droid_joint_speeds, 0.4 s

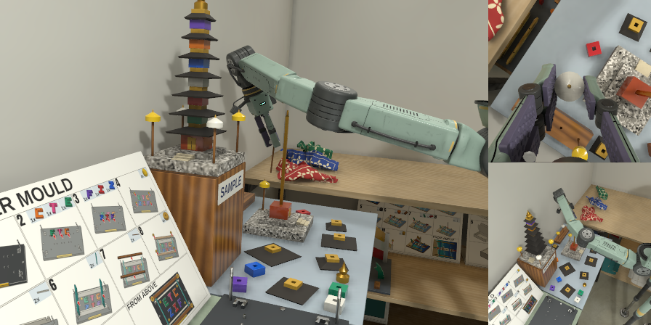R joints -19 101 81 52 61 109 -83, 801 -153 221, -32 -29 -90, -67 74 0, 28. Torso joints 609. Base. Camera 300 1048 427, 43 -88 -21, -89 -45 5

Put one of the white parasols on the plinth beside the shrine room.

[0.16, 0.32, 0.71, -0.16, -0.34, 0.23, 1.43, 0.82, -0.002, 0.000, 0.000, 0.000]
